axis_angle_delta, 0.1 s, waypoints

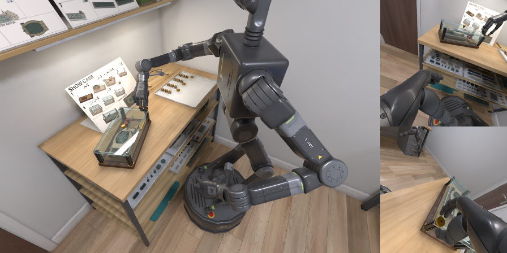R 450 -182 132, 2 3 -100, 21 98 4, 33, tips 15 23 124, 24 71 125, 7 71 125, -10 40 66, -21 39 60. L 153 258 55, -21 -72 -66, -97 9 21, 96, tips 15 12 123, 21 -106 124, 4 -106 125, -13 -107 122, -28 -104 102. Base. Camera 286 685 804, -8 -71 -70, -99 10 1

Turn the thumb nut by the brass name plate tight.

right position: 0.0 0.0 -0.4; rotation: 0.05 0.16 -0.99 0.5; gripper: 3.3; thumb: 0.0 0.0 0.0; index: 0.0 0.0 0.0; middle: -0.1 0.0 0.0; ring: 0.0 0.1 -0.1; little: 0.0 0.0 -0.1
left position: 0.1 0.0 0.0; rotation: 0.69 -0.73 -0.03 0.2
base: 0.0 0.0 0.0
